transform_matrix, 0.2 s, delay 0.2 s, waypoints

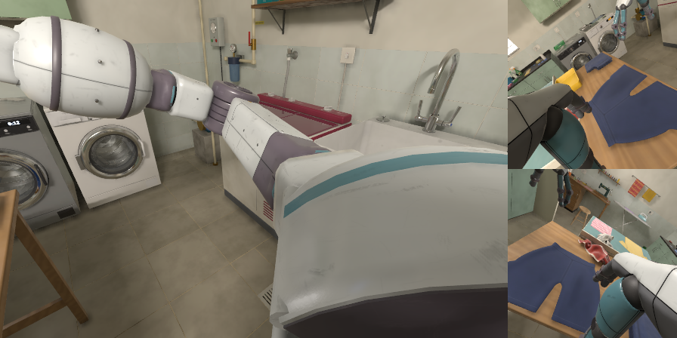R 701 -232 262, 0 0 -100, 71 70 0, 119, tips 21 -14 152, 30 130 154, 6 130 154. L 700 228 267, 1 0 -100, -71 71 -1, 119, tips 22 14 152, 30 -130 154, 6 -130 154. Base. Head -80 30. Camera 192 -90 481, 15 -85 -50, -98 -17 0
right matrix: -0.704 0.710 -0.003 0.701 0.710 0.704 0.004 -0.232 0.005 0.001 -1.000 0.262; gripper: 0.119; thumb: 0.021 -0.014 0.152; index: 0.030 0.130 0.154; middle: 0.006 0.130 0.154
left matrix: -0.706 -0.709 0.009 0.700 -0.709 0.706 0.000 0.228 -0.006 -0.006 -1.000 0.267; gripper: 0.119; thumb: 0.022 0.014 0.152; index: 0.030 -0.130 0.154; middle: 0.006 -0.130 0.154
base: 0.000 0.000 0.000
head: -1.395 0.525

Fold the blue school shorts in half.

right matrix: -0.704 0.710 -0.002 0.702 0.710 0.704 0.004 -0.232 0.004 0.001 -1.000 0.262; middle: 0.006 0.130 0.155
left matrix: -0.705 -0.709 0.007 0.700 -0.709 0.705 0.002 0.229 -0.006 -0.004 -1.000 0.267
base: -0.002 -0.023 0.037
head: -1.392 0.527
